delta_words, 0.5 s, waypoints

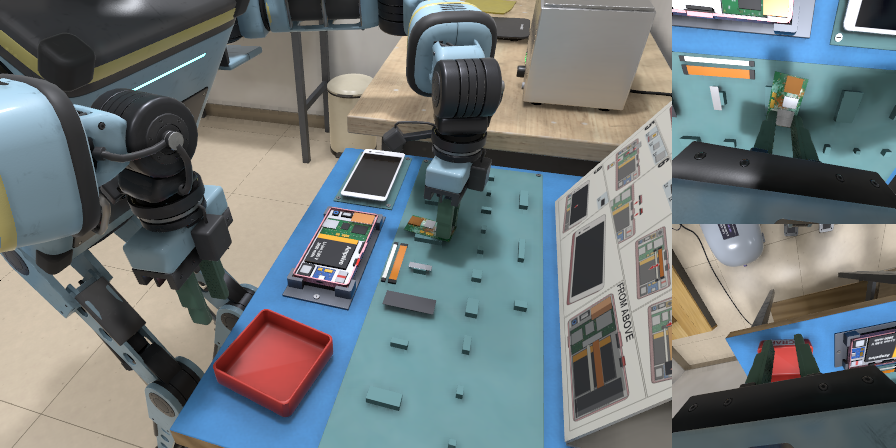R -158 399 386, 9 100 -2, 31 -1 95, 29. L 146 447 575, -1 100 0, 45 0 89, 21. Base. Camera 468, -2 61 79, 100 4 0

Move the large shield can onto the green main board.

R right 1 tipaway 0 open 1 L left 3 up 12 away 1 tipaway 0 close 6 B500500500
